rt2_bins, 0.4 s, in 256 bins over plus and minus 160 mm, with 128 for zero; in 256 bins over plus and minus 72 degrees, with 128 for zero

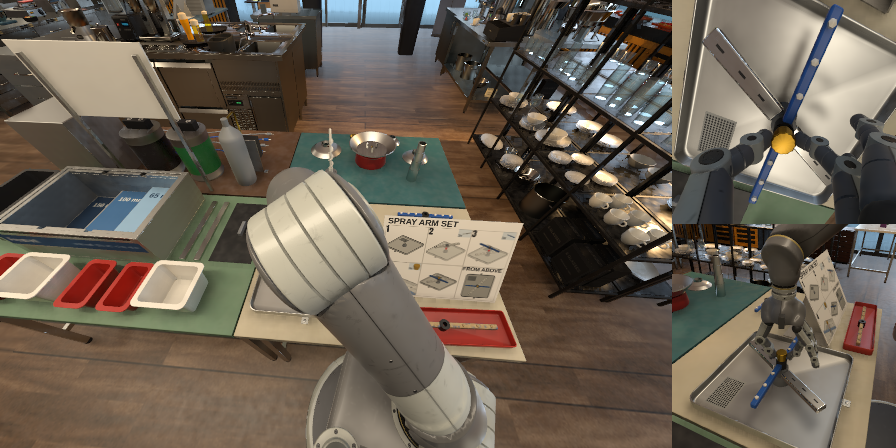R 394 392 109, 0 0 -100, -84 -54 0, 26, tips 0 -26 176, 30 95 176, 0 23 178, -30 95 177. Base. Camera 13 180 789, 60 19 -78, 30 -95 0

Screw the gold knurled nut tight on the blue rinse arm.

0 128 128 128 128 128 161 201 128 117 130 128 128 128 128 143 132 128 128 128 128 128 128
